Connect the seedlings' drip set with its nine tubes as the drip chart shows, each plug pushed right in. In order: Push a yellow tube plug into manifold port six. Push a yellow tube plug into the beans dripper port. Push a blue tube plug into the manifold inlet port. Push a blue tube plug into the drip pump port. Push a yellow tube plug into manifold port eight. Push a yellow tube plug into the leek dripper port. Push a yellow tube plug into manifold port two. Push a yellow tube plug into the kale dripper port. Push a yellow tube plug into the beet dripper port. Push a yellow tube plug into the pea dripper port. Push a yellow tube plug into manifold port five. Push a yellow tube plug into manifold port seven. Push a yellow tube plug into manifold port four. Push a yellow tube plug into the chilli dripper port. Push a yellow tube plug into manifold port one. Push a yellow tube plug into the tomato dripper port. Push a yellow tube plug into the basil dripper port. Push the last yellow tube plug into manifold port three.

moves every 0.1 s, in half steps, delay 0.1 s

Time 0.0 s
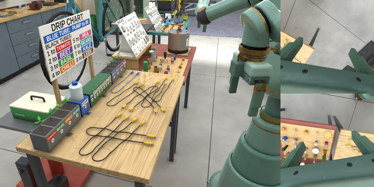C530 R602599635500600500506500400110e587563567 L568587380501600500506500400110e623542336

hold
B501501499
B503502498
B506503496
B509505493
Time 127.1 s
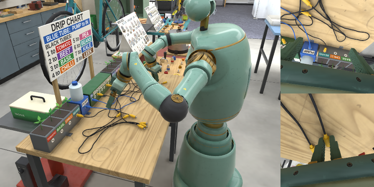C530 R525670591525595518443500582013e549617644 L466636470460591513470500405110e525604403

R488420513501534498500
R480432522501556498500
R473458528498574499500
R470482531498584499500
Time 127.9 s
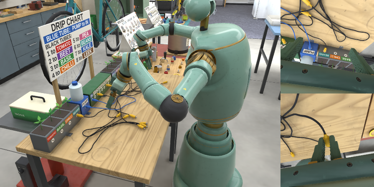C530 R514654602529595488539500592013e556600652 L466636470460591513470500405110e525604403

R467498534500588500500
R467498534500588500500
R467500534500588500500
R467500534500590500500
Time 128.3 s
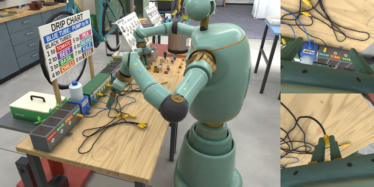C530 R506654609515595472589500546013e563599656 L466636470460591513470500405110e525604403

R467498534500590500500
R467498534500588500500
R467498534500588500500
R467498534500590500500
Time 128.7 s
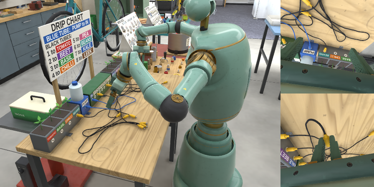C530 R499654617494595469598499479013e570599659 L466636470460591513470500405110e525604403

R468498537500590500500
R469498535500588500500
R467500534500590500500
R467498534500590500500
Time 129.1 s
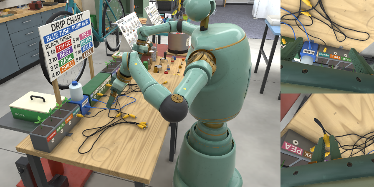C530 R491654625476595480562499422013e573598660 L467636470460591513470500405110e525604403

R467498534500590500500
R467500534502588501500e476480490
R467510532502580501500e469482487
R471522529500570500500
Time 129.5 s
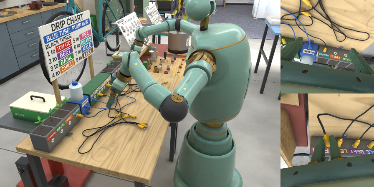C530 R484654633468595500500500400013e570595659 L467636470460591513470500405110e524604403

R476540521500548500500
R482548512499524502500
R491538507499510502500
R495522502
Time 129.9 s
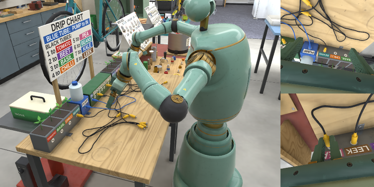C530 R479663637469595509469500405013e563596656 L466636470460591513470500405110e524604403

hold
R501502498
hold
hold
R498498499501500498500
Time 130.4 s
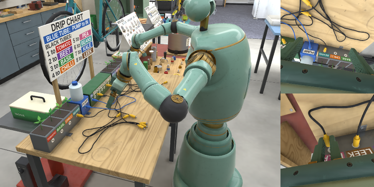C530 R478665637469595510469500405013e562598656 L466636470460591513470500405110e524604403

R496498500500500496500
R491498501500502496500
R489498500499502497500
R488498502
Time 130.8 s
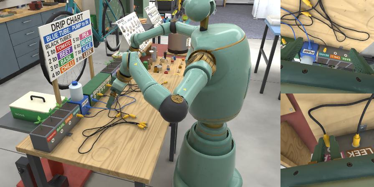C530 R477665637472595510468500405013e560597654 L466636470460591513470500405110e524604403

R488498504
R483498506
R480500507
R482500508
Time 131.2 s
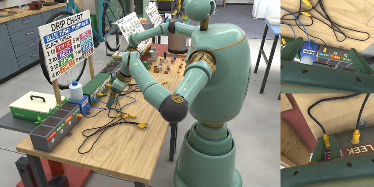C530 R474665637473596509468500405013e557598653 L467636470460591513470500405110e524604403

R484500507
hold
hold
R494500504
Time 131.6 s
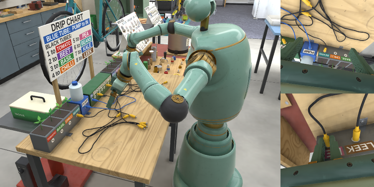C530 R473665638473596509468500405013e556598652 L467636470460591513470500405110e524604403

R497500503
R500500500
R503500499
hold
hold
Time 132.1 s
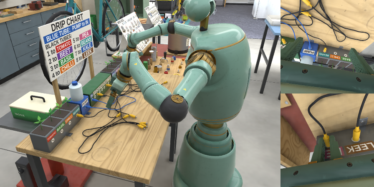C530 R473665638472596509468500405013e557598653 L466636470460591513470500405110e524604403

hold
hold
R503500499500500500510 L507500509500504500460
R503498499500500500508 L515502521500512500460
R504488502 L530506547500526500460
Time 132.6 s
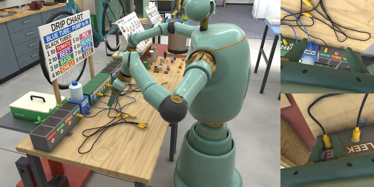C530 R473665638472596509468500405023e557598653 L467637471460591514467500406074e524605403

R504476500 L547512575500538500460
R512454498 L559514593500548500500
R522434498500500500509 L566514603500554500500
R547434502501500503500 L567514605500554500500
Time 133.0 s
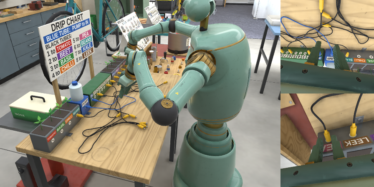C530 R475657638472595510468500405021e559595654 L478639488467591525440500420030e518611408

R573446506502498505500 L567514605500554500500
R596458509501498507500e597482537 L569514606500554500500e441550586
R612466511503500508500 L569514606500554500500e444550596
R618470512503500508500 L570514604500556500500e449544604
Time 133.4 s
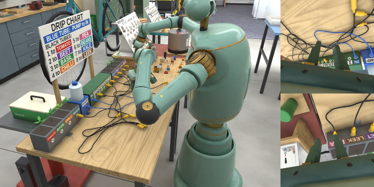C530 R492646639467594511469500405030e574590660 L493643512480591536413500452030e504622424

R617472511501498507500 L568514603500556500500e457540610
R604474510501498507500 L567514605500554500500e468536616
R589478508502500505500 L567514605500554500500e477534620
R558486506 L568516603501554498500e489534621
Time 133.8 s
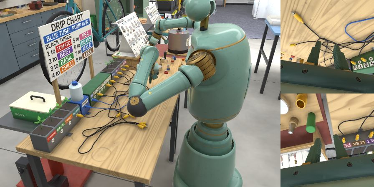C530 R516640641460591512470500405030e601593664 L508647535496591541400500492030e495631449

R527494502500500500500 L566516603501554498500e502532622
R509498499 L565514604502554501500e515528623
L567514605502554501500e524524620
L568514603502554501500e536520618
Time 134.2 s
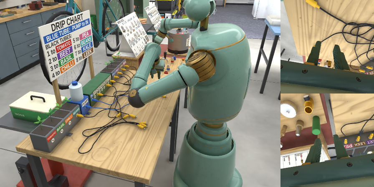C530 R521639642460591513470500405030e610595664 L523650558514592538406500534030e494637476

R502500501 L566516603502552501500e546516614
L560516596503548499500e552512605
L553518582501544498500e552510588
L536530556502530501500
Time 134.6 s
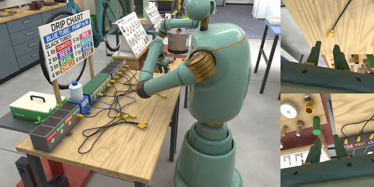C530 R521639642460591513469500405030e610595664 L535654578526592531424500565030e504640502

L518538531502514501500
L504532510
L499522502
L498512499
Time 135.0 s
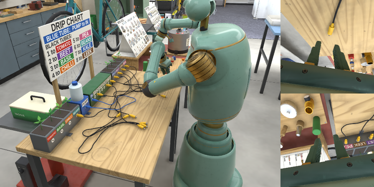C530 R521639642460591513469500405030e610595664 L541661586531592526435500576030e511643510

hold
hold
L496504498
L494512498
L493526497
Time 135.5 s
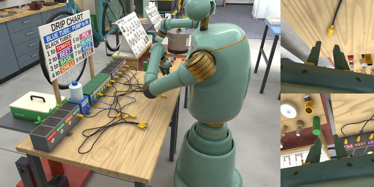C530 R521639642460591513469500405030e610595664 L540662586531591527434500575030e512645509

L494538498500498500500e520530489
L496544500e526532489
L498542499
L500528500
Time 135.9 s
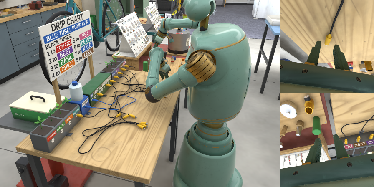C530 R521639642460591513469500405030e610595664 L539670586531591527434500575030e516650507

L500516500
hold
L501500498500500500470
hold
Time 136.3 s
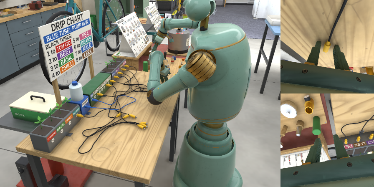C530 R521639642460591513469500405030e610595664 L539675586530591527434500575030e518652506

hold
hold
hold
L500490500
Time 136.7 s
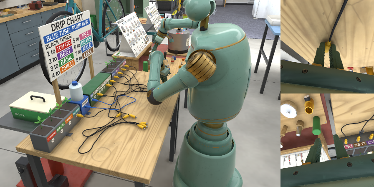C530 R521639642460591513469500405030e610595664 L539675586530591527434500575012e518652505

L500478500
L497450497500496500500
L486424492500490500500e461460506
L458420481500472500500e451458488
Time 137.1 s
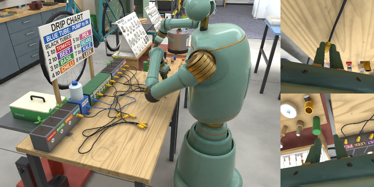C530 R521639642460591513469500405030e610595664 L538666586529591528432500573012e514649506

L430428471501450498500
L407452462501434498500
L393478456501424498500e461488432
L386494456503420499500e474500431
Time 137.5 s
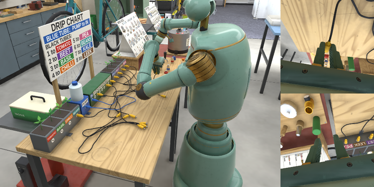C530 R521639642460591513470500405030e610595664 L521654579516591538408500539012e503641499

L385500453503420499500e477498434
L385500453500420500500e480492444
L387500454500420500500e482488454
L387498454502418501500e483484463
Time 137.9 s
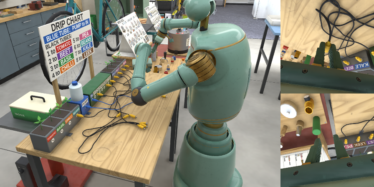C530 R521639642460591513469500405030e610595664 L496653569491590542402500479012e497640485

L385500453502418501500e485482472
L385500453499420502500e488480482
L389502455499422502500e488480493
L397512460501428503500e492486499
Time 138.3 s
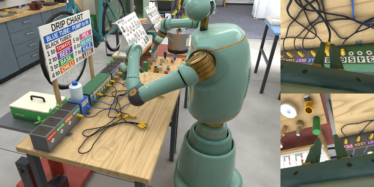C530 R521639642460591513469500405030e610595664 L470653559468590529433500426012e494636479

L409526465501438503500e498496506
L436540478499458502500
L464548492499480502500
L483540500499492502500
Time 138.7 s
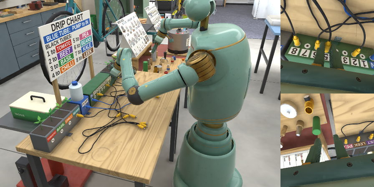C530 R521639642460591513469500405030e610595664 L453660552458590514468500405012e493635479

L495524502
L501510503
hold
hold
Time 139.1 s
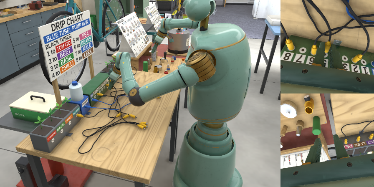C530 R521639642460591513469500405030e610595664 L451665552457589513469499405012e495637480

hold
hold
hold
hold
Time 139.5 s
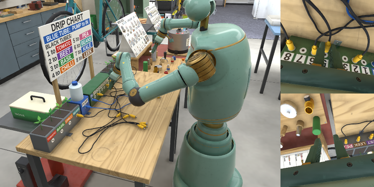C530 R521639642460591513469500405030e610595664 L451665552457589513469500405012e495637480

hold
hold
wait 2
L498498499501500498500
L496496500500500496500
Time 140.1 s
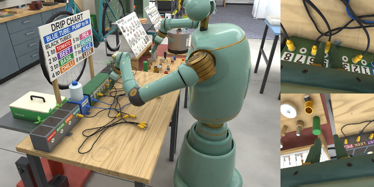C530 R521639642460591513469500405030e610595664 L451665553457589513469500405012e495637480

L490496503498500495500
L488498504498502495500
L488498504
L486498503
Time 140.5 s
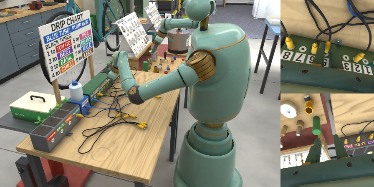C530 R521639642460591513469500405030e610595664 L449664553461591513469500405012e494635482

L481498503
L481498505
L484498507
L485498505
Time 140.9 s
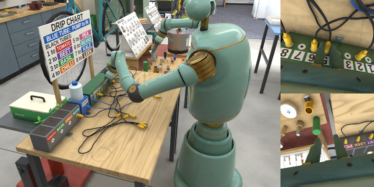C530 R522639642460591513470500405030e610595664 L446664554462592512468500405012e494634483

hold
hold
L497498503
L499498502
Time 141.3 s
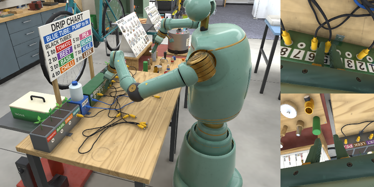C530 R522639642460591513470500405030e610595664 L445664554462592512469500405012e494634484

L502498501
L504498500
hold
hold
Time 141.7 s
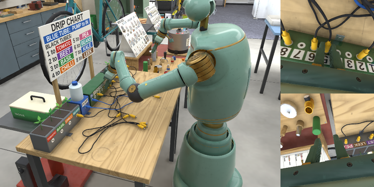C530 R521639642460591513469500405030e610595664 L445665554461591513469500405012e494634483

L504498500500500500510
L504498500500500500509
hold
L503498499
